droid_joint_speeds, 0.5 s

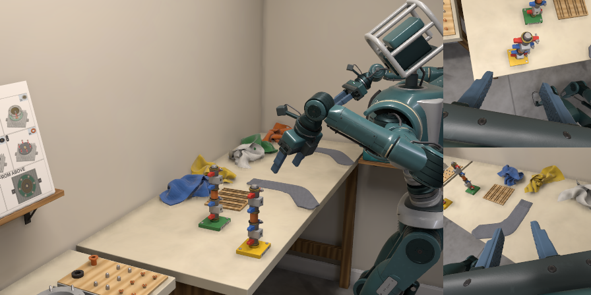R joints 68 117 -59 132 -47 42 -35, 358 -331 1147, 63 53 -57, 64 -76 -1, 43. L joints 94 122 -67 121 -67 85 -19, 270 477 1138, 47 -19 -86, -38 -93 1, 75. Torso joints 421. Base. Camera -209 1794 1605, 44 -85 -29, -89 -46 0

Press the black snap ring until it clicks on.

done
